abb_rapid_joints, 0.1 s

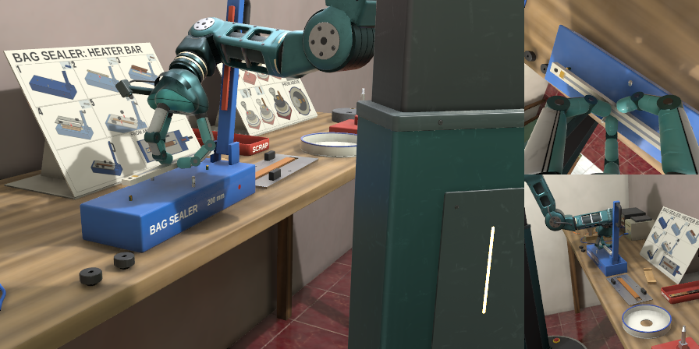R joints -40 11 85 58 -103 89, 249 319 86, -24 18 -96, 75 -60 -29, 14, tips 0 -10 131, 15 9 135, -16 9 136. Torso joints 807. Base. Camera -702 353 326, 95 -19 -26, -20 -98 0
MoveAbsJ [-40.5,10.8,85.2,57.6,-102.7,89.5], vmax, fine, tool0;
g_MoveTo 13.8;
Set_thumb [0.0,-10.1,131.4];
Set_index [15.0,8.7,134.9];
Set_middle [-15.8,9.1,135.6];
Set_torso [807.2];
Set_base [0.0,0.0,0.0];

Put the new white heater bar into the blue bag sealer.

MoveAbsJ [-40.3,10.8,84.6,57.7,-102.5,89.0], vmax, fine, tool0;
g_MoveTo 0.0;
Set_thumb [0.0,-10.1,131.5];
Set_index [3.3,1.8,126.4];
Set_middle [-3.1,2.3,126.7];
